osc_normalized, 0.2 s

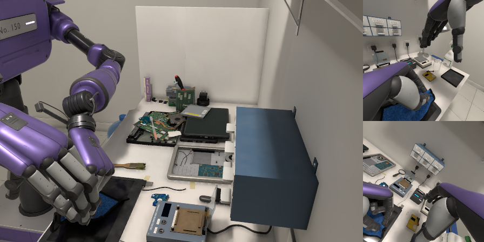R 658 -681 260, 0 0 -100, 100 0 0, 168, tips 26 -19 216, 37 182 218, 7 183 219, -22 184 213, -49 181 180. L 594 -560 103, -27 -58 -77, -91 42 0, 0, tips 28 -70 215, 28 -99 217, 11 -79 110, -18 -75 98, -39 -74 89. Camera 1042 -1152 725, -15 88 -46, 99 17 0

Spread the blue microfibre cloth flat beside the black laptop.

[0.000, 0.000, 0.000, 0.000, 0.000, 0.000, -1.00, 0.000, 0.000, 0.000, 0.000, 0.000, 0.000, 0.000, 0.000, 0.000, 0.000, 0.000, 0.000, 0.000, 0.000, 0.000, 0.003, -0.005, 0.123, -0.008, -0.008, 0.001, 1.00, 0.000, 0.000, 0.000, 0.000, 0.000, 0.000, 0.000, 0.000, 0.000, 0.000, 0.000, 0.000, 0.000, 0.000, 0.000]
